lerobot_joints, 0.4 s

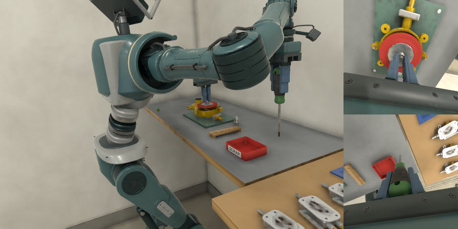R joints 109 90 -87 118 -79 111 -131, 319 -418 229, -2 -1 -100, -32 -95 2, 32. L joints 89 31 -92 107 88 -87 -19, 414 80 99, 0 -1 -100, -99 10 0, 10. Torso joints 403. Base. Camera -234 -866 380, 41 87 -29, 88 -45 -11
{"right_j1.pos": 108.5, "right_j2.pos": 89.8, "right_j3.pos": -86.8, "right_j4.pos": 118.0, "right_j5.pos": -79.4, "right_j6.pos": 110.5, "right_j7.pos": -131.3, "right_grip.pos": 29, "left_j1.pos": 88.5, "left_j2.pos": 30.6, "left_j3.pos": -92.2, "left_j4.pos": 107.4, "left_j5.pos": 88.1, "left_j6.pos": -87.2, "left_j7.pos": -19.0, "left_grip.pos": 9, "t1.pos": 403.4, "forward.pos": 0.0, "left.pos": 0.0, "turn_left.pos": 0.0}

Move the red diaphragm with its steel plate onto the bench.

{"right_j1.pos": 108.5, "right_j2.pos": 89.8, "right_j3.pos": -86.8, "right_j4.pos": 118.1, "right_j5.pos": -79.4, "right_j6.pos": 110.5, "right_j7.pos": -131.3, "right_grip.pos": 0, "left_j1.pos": 89.9, "left_j2.pos": 41.9, "left_j3.pos": -90.2, "left_j4.pos": 115.8, "left_j5.pos": 90.0, "left_j6.pos": -89.4, "left_j7.pos": -14.3, "left_grip.pos": 0, "t1.pos": 403.5, "forward.pos": 0.0, "left.pos": 0.0, "turn_left.pos": 0.0}
